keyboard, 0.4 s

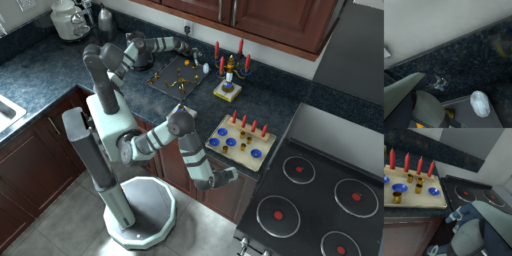R 137 1074 587, -13 91 39, 95 0 30, 32, tips 13 9 104, 12 70 105, 5 37 62, -9 34 55. L 29 1108 1448, 41 91 -9, -22 1 -97, 81, tips 13 11 103, 20 -89 104, 5 -89 105, -8 -33 59. Base. Camera 1212, -1 78 62, 100 1 0

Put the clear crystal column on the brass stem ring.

R> x1 L> d4 f3 s1 x13 thumb 0 -10 1 index 0 13 1 middle 0 10 0 ring 0 0 -2
